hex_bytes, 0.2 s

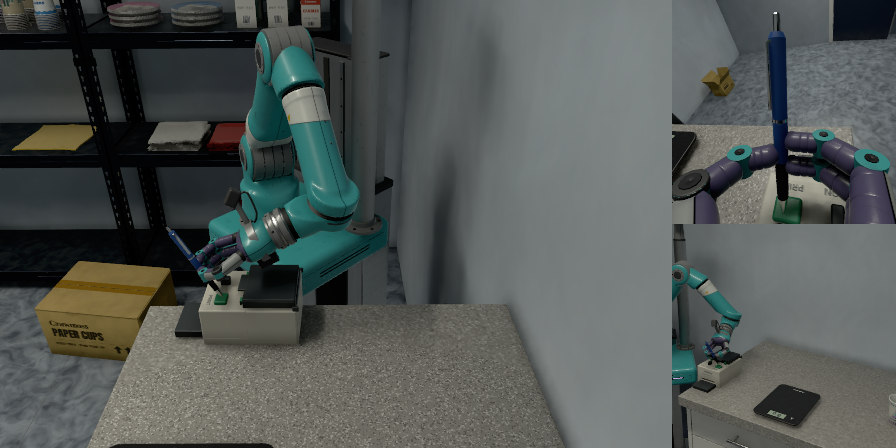R -212 486 659, -89 38 -25, -20 17 97, 3, tips 0 -11 107, 10 7 109, -10 7 108. Camera 612, 0 52 85, 100 1 0

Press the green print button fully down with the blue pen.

7FD8077FD801800800FFF800800800800800800800800800
